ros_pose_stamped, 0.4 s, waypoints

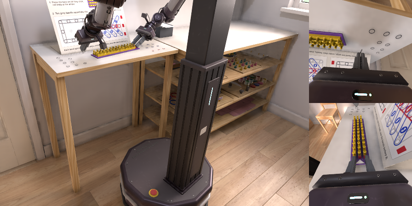R 430 -120 820, 0 82 -58, 100 0 1, 27. L 425 214 859, 67 0 -74, 0 100 0, 1. Base. Camera -566 760 1216, 58 -63 -51, -71 -70 7
right_pose: {position: {x: 0.4301, y: -0.1200, z: 0.8196}, orientation: {x: -0.627, y: -0.629, z: -0.328, w: 0.323}}
right_gripper: {position: 0.0270}
left_pose: {position: {x: 0.4248, y: 0.2141, z: 0.8592}, orientation: {x: 0.001, y: 0.933, z: -0.001, w: 0.360}}
left_gripper: {position: 0.0011}
base: {forward: 0.0000, left: 0.0000, turn_left: 0.000}

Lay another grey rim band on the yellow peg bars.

right_pose: {position: {x: 0.4266, y: -0.1216, z: 0.8083}, orientation: {x: -0.633, y: -0.631, z: -0.317, w: 0.316}}
left_pose: {position: {x: 0.4282, y: 0.1188, z: 0.8716}, orientation: {x: 0.001, y: 0.933, z: -0.001, w: 0.359}}
left_gripper: {position: 0.0046}
base: {forward: 0.0001, left: 0.0000, turn_left: 0.000}
